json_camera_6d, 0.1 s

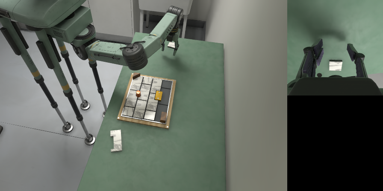R 155 -279 1313, -3 59 81, -94 -29 18, 64. Base. Camera 942, 0 -59 -80
{"arm": {"position": [0.155, -0.279, 1.313], "rotation": [-0.344, 0.752, -0.562, -0.938, -0.294, 0.181], "gripper": 0.064}, "base": [0.000, 0.000, 0.000]}

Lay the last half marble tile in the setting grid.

{"arm": {"position": [0.174, -0.322, 1.350], "rotation": [-0.381, 0.746, -0.546, -0.925, -0.310, 0.221], "gripper": 0.064}, "base": [0.000, 0.000, 0.000]}
